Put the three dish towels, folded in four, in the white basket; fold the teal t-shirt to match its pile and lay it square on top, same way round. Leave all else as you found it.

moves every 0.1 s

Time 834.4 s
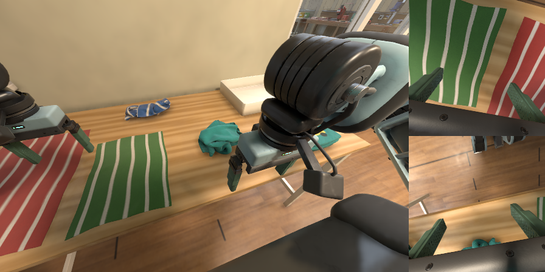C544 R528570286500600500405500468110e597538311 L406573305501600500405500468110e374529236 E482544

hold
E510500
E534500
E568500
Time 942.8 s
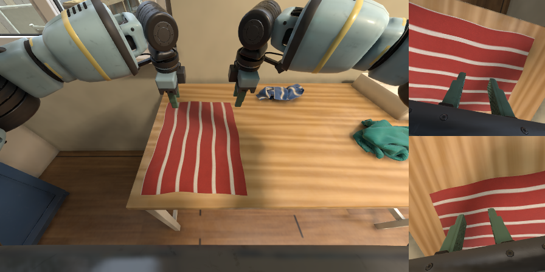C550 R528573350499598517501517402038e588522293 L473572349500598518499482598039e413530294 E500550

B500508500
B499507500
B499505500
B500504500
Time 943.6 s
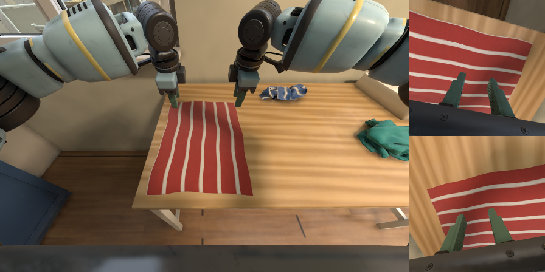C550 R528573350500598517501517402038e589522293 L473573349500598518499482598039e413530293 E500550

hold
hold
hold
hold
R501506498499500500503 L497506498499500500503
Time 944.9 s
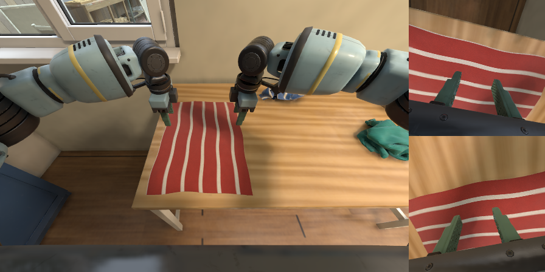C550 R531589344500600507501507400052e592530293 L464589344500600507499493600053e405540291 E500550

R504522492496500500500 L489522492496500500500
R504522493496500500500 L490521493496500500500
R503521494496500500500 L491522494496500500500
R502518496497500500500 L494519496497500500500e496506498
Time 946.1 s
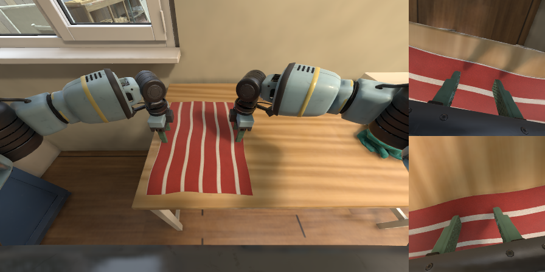C550 R533608340500600500501500400055e593540294 L459608340500600500499500600056e401548289 E500550

hold
R501501501 L500501502
R502502501 L500502503
R503503502500499499500 L500503503
R504504502 L500504504
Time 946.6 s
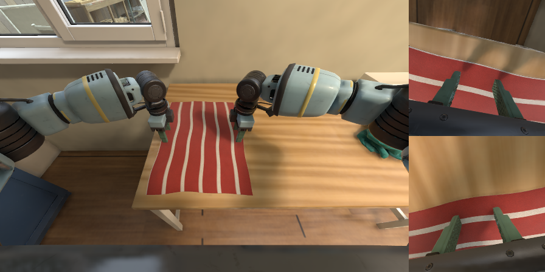C550 R533609340500600500502500400055e593540294 L459609341500600500499500600056e402549290 E500550

R503504502e500499500 L500504504
R503504502e500499500 L500504503
R501504501 L500504501
R500504500 L500504501500499500500
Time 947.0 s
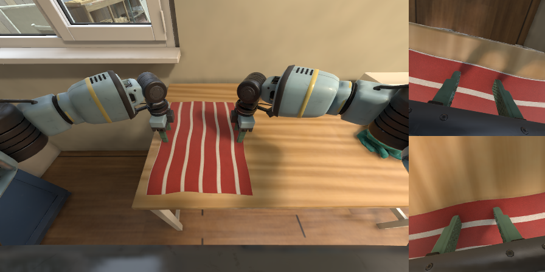C550 R534610341500600500502500400055e593541294 L459610342500600500499500600056e402550290 E500550

R500504500 L500505500
R500504500 L500504500500500500500
R500505499 L500504500
R500504500 L500504500
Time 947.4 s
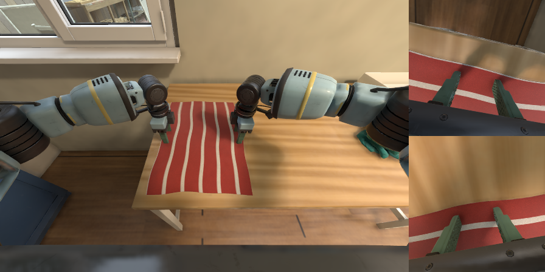C550 R534612341500600500502500400055e593542294 L459612342500600500498500600056e403551290 E500550

R500504500 L500504500
R500499500500500500497 L500500500
R500499500500500500490
R500500501500500500504
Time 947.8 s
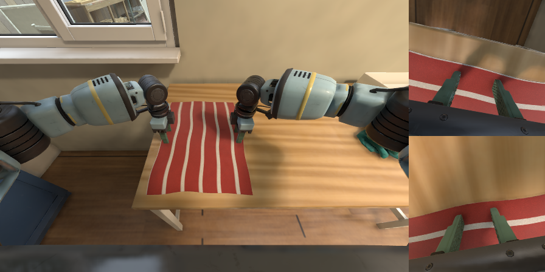C550 R534612341500600500502500400045e593542294 L459612342500600500498500600056e403551290 E500550

R500500500500500500510
hold
R500500500500500500497
hold
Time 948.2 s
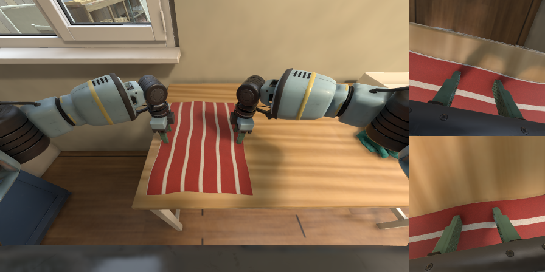C550 R534612341501600500502500400053e593542294 L459612342500600500498500600056e403551290 E500550

L500501500
R500502500 L500502500
R500503500 L500503500
R500504500
R500505500500500500503 L500504500
R500504500
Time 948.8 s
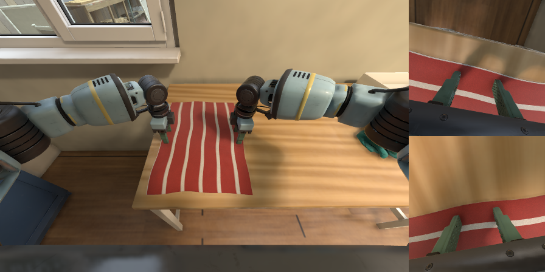C550 R534613341501600500502500400056e592542294 L459612343500600500498500600056e403551290 E500550

R500504500500500500490 L500504500500500500490
hold
R501504501500500500497
R501503501 L500504501500500500497
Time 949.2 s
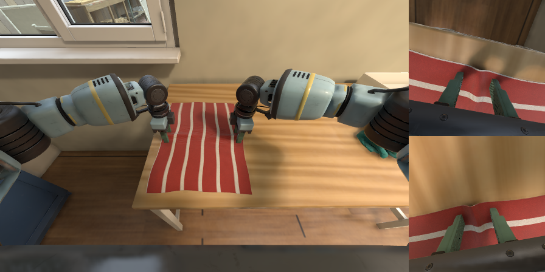C550 R534613341500600499502499400045e592542294 L459612343500600500498500600046e403551290 E500550

hold
R501504501
R501504501501501500490 L500503500500500500490
hold
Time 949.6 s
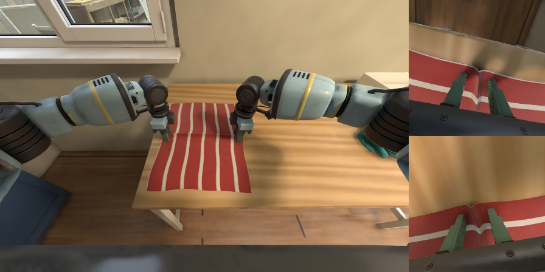C550 R534613341500600500502500400035e593542294 L459612342500600500498500600033e403551290 E500550

R501504501500500500497 L500504501
hold
R500503501500500500490 L500504501500500500490
hold
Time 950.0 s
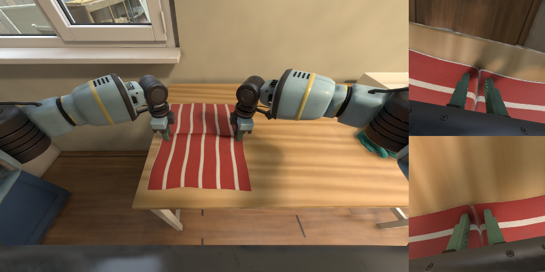C550 R534613341500600499502499400022e592542294 L459612343500600500498500600023e403551290 E500550

R501504501
hold
R501504501500500500490 L500504500500500500490
hold
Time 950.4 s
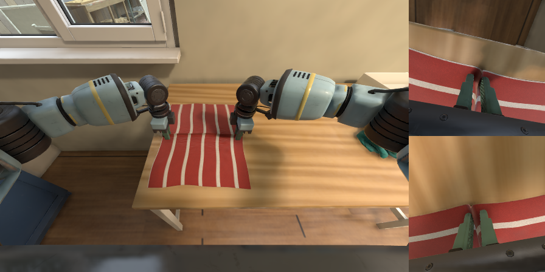C550 R534613341500600499502499400013e592542294 L459612342500600500498500600013e403551290 E500550

hold
R500503501
R500503501500500500494 L499504501500500499493
R501504501501500500494 L499504501500500499493
L499504500500500500495
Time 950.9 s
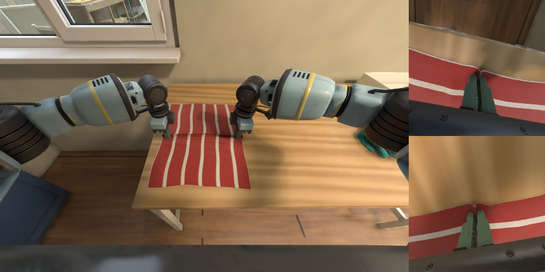C550 R534613341500600500502500400004e593542294 L459612343501600500498500600004e403551290 E500550

hold
hold
R501503500
hold
R501504500499500500495
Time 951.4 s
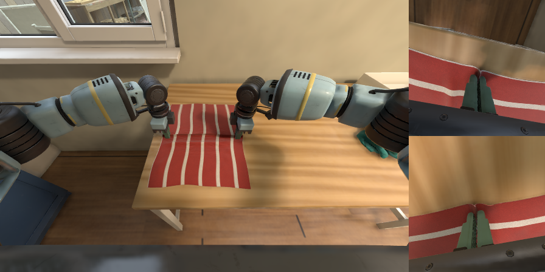C550 R534613341500600500502500400004e593542294 L459612343500600501498499600002e403551290 E500550

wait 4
L499505500
hold
hold
R500498500 L499499500
R500492500501500500500 L499493499
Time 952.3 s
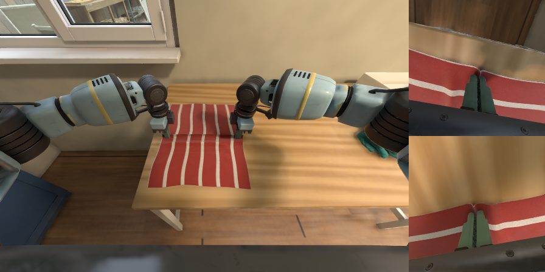C550 R534612341500600500502500400002e593542294 L459612342500600500498500600002e402551290 E500550

R500485501 L500486500501500500500
R501480501501500500500 L500481500
R500479501501500500500 L500479500501500500500
R500479501502500500500 L500479500501500500500
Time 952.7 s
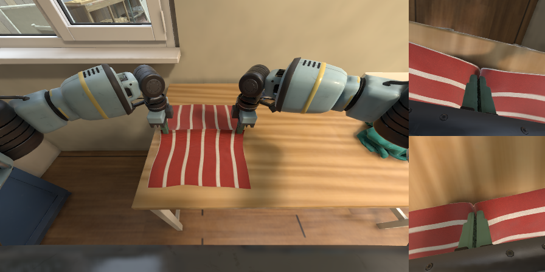C550 R534605341500600501502501400002e594539293 L459605342500600502498498600002e402548290 E500550

R500478501 L499478500
R500478501501500500500 L499478500501500501500
R500478501501501500500e500487499 L500478500502500501500
R500479501502501500500e501485498 L500479500
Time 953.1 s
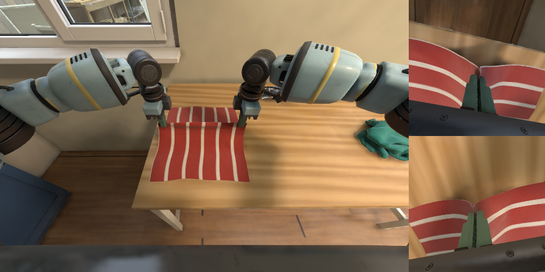C550 R534594342500600504501504400002e594534293 L459594342500600504499496600002e401543290 E500550

R500478501 L500479499501500500500
R500478501501500500500 L500478500
R501478501501500500500 L500479500501500500500e499487499
R501478501502500500500 L500478500502500500500
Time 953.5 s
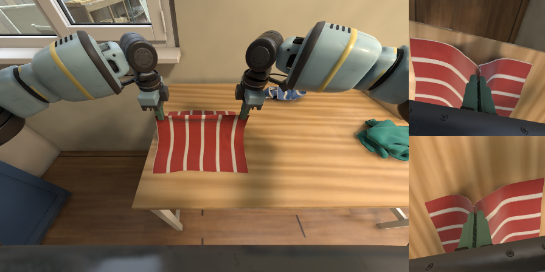C550 R534585342500600506501506400002e595529292 L459586342500600505498495600002e401538289 E500550

R500478501 L500478500
R500478501501500499500 L500478500501500500500
R500478501501500499500 L500479500501500500500
R500479500502500500500 L500479501502500500500
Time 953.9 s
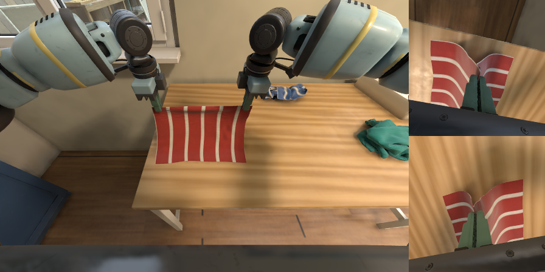C550 R534574343500600508501508400002e594525291 L459575342500600507498493600002e401534289 E500550

R501479500503501500500e502488496 L501479503503501500500
R502479500505502500500e503486495 L502478504504502500500
R502479500506503500500e504488495 L502479505506502500500
R503479500506503500500e505488494 L503479507506503500500
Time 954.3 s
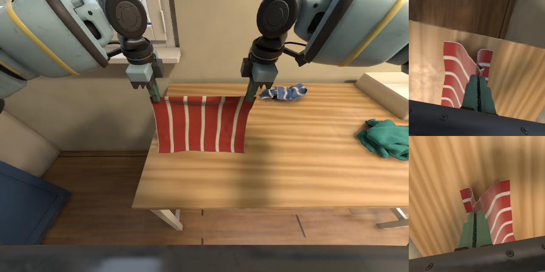C550 R535565343501599515498515401002e596520289 L460565344500599514501486599002e401530289 E500550

R503478499506503500500 L503478508506503500500
R503479499506503500500 L504480507506503500500
R504480499506503500500 L505481508507503500500
R504483499506503499500 L506484510507504500500
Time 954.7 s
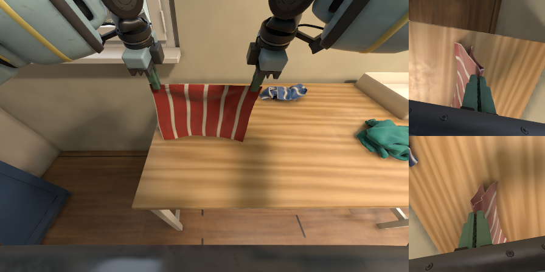C550 R537556342502597524494524403002e598515286 L461557348501597523506477597002e403525289 E500550

R506488500505504499500 L509488512505505499500e507491501
R507493500504506499500 L511492514504506499500
R508496500504507499500 L513496516504507499500
R509498500504508499500 L515498517505507498500
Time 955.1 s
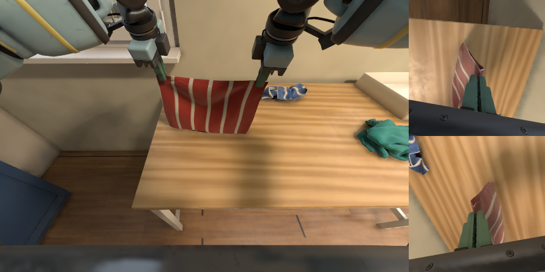C550 R540553342506595530486531406002e600513284 L466553354505596529515470594002e407523290 E500550

R509499499504508499500 L515500517505507498500
R509500499504507498500 L515500517504508499500
R509499499504507498500 L515500518504508499500
R509499500504507499500 L516500518504507499500
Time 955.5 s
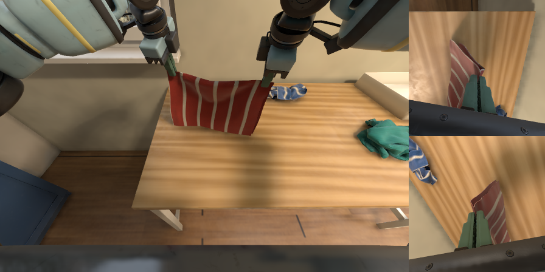C550 R544553342511593535476537410002e602512283 L473553362511593534525464590002e413524292 E500550

R509500500504507499500 L516499517504507498500
R510500499503508499500e503495496 L515499517504507498500
R509499499503508499500 L515499517505507499500
R509499499504507499500 L516499517505508499500
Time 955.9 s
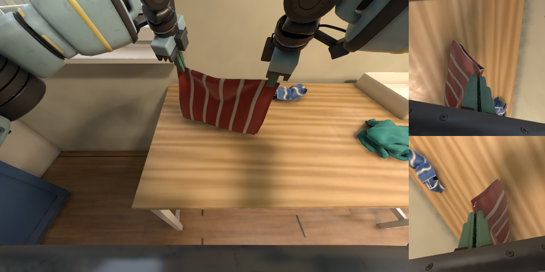C550 R548553342517591538467542416002e604511281 L480553369516591538533458585002e420525294 E500550

R510500499504507498500 L515500517504508498500
R510499500504507498500 L515500517504507498500
R508499500504507499500 L515499517504507499500
R508499499504507499500 L514499516504507499500
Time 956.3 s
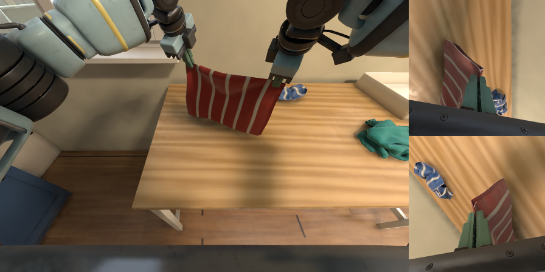C550 R552552341523588542459548422002e605510280 L486553377523589541542453578002e428526296 E500550

R507499499503506499500 L512499513504506499500
R506499499502504499500 L509499511503504499500
L505499506
R501500500501501500500 L502500502
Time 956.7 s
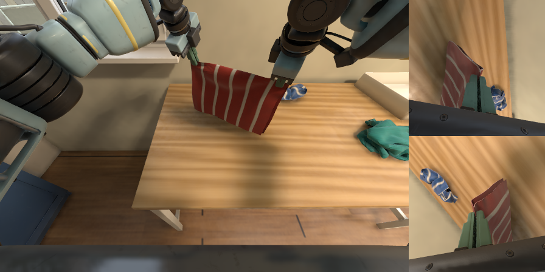C550 R554552341526587543456550426002e606510280 L489553381526587542545451575002e433527296 E500550

hold
hold
hold
hold
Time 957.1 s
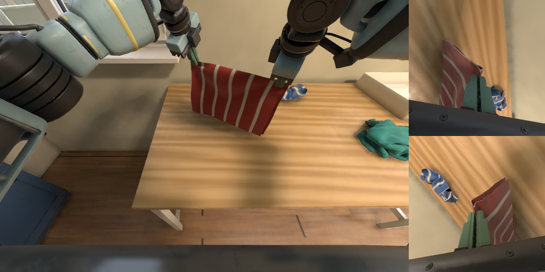C550 R554552341526586543455550426002e606510280 L489553381525587542545451575002e433527296 E500550

hold
hold
hold
hold
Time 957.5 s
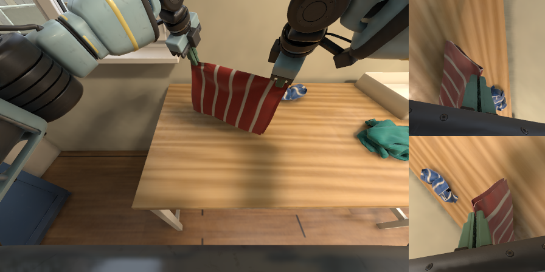C550 R554552341526586543455550426002e606510280 L489553381525587542545451575002e433527296 E500550

hold
hold
hold
hold
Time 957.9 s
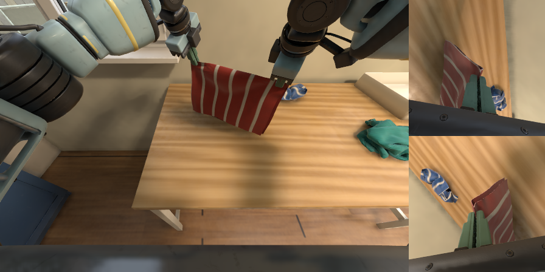C550 R554552341526586543455550426002e606510280 L489553381525587542545451575002e433527296 E500550

hold
hold
hold
hold
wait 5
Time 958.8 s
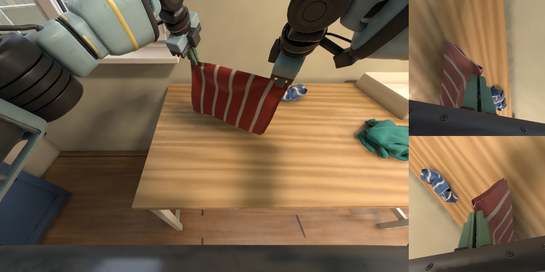C550 R554552341526586543455550426002e606510280 L489553381525587542545451575002e433527296 E500550

R499504497 L498504497
R497509494 L497507494
R496512493 L495510492501501499500
R495512492 L494512491e477506499
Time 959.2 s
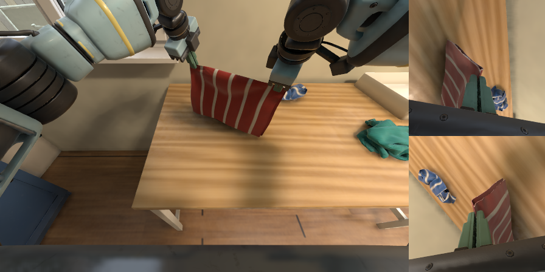C550 R553555339526586543455550426002e606511280 L488555378526587543545450574002e428529296 E500550

R494513490 L493513490501500499500
R493513489e498499501 L493512488
R493513488501500499500e498499501 L493512487
R492512487 L493512488501501499500
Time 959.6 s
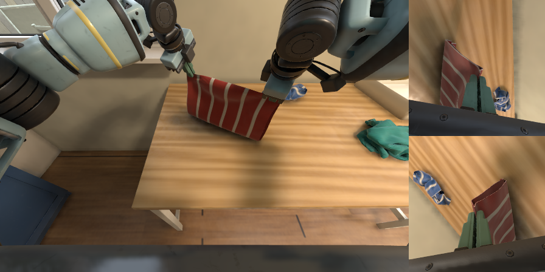C550 R550561334527586544456551427002e606512280 L485561374526586544544449574002e419531295 E500550

R492513487 L492513488
R492512488 L492512488
R492513488 L492512487
R492512488 L492512487
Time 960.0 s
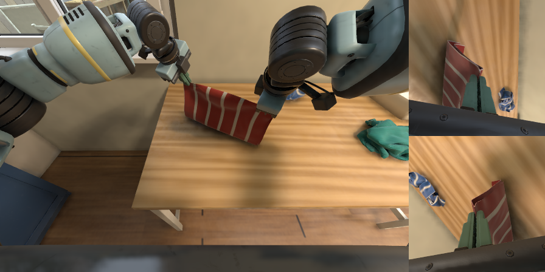C550 R547566329527586544456552427002e605513282 L482566368527585544544448573002e411535293 E500550

R492512487501500500500 L492512488
R492512487 L493513488501500499500
R492513488 L493513487
R492513488500501499500 L492512487
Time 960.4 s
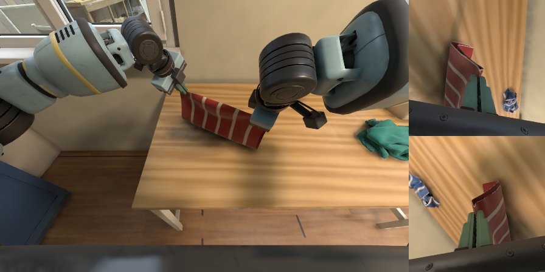C550 R543572323527585545456552427002e603515284 L479572362528585545544447572002e403538291 E500550

R493512487 L492512488
R493512487 L492512488
R492513488501500500500e493502505 L492512488501500500500
R492513488e491501505 L493513488
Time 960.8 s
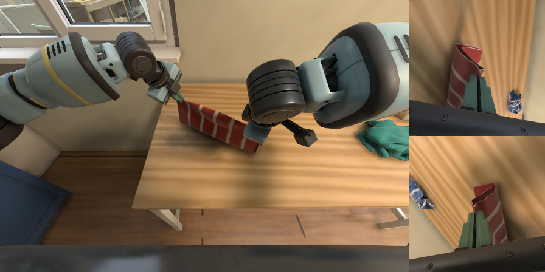C550 R541576318528585545456553428002e600516286 L476576358528584546544447572002e397541288 E500550

R492512488 L493513488
R493513488 L492512488500500499500e488503493
R493513487 L493512487
R492513487501500499500 L492513487
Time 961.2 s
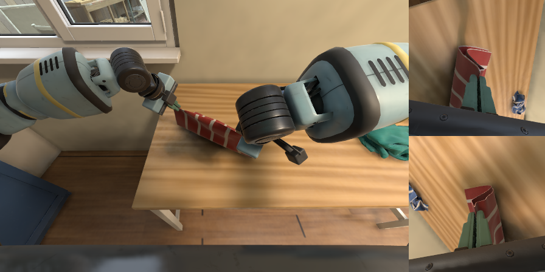C550 R537582313528584546456554428002e596518289 L472582353528584546543446572002e392544285 E500550

R492513488 L492513488501500500500
R492512488 L492512488
R492512488 L493513488
R493513488 L493513488501501499500
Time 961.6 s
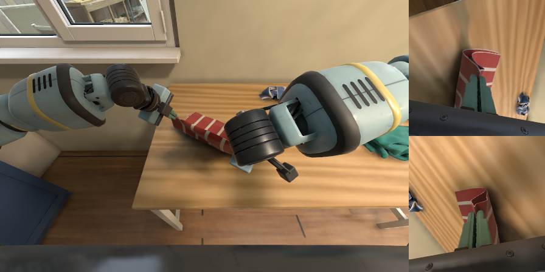C550 R533588307529584547457555428002e591521292 L469589346528584547543445572002e387547281 E500550

R493513488501500500500 L492512488
R492513487 L492513488
R492513487 L493513488
R493512488 L493513488
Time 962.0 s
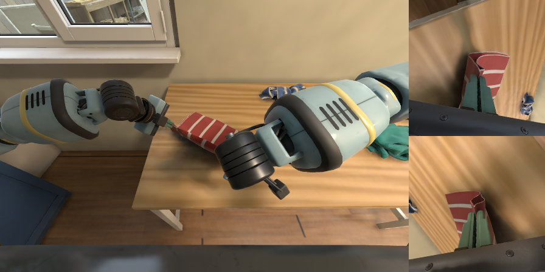C550 R530594302529583548457556429002e585525294 L465594341529583548543444571002e382550277 E500550

R493513488500500499500 L493512488
R492513488501500499500e483505506 L492512488501500499500
R492513488e482505505 L492513488
R492513488e482500504 L492513488
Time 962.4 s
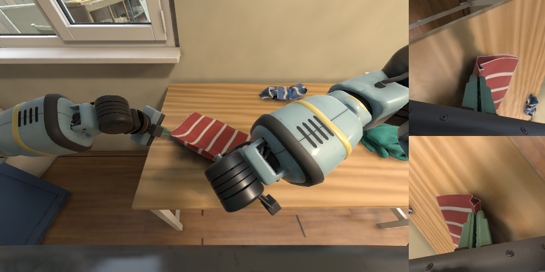C550 R527599297529582548457557429002e578527297 L462599336530582548543443570002e378552272 E500550

R493513488e477496502 L493513488
R493512488e479500502 L493513488
R492512488 L493511489
R493511488500500500500 L493511489
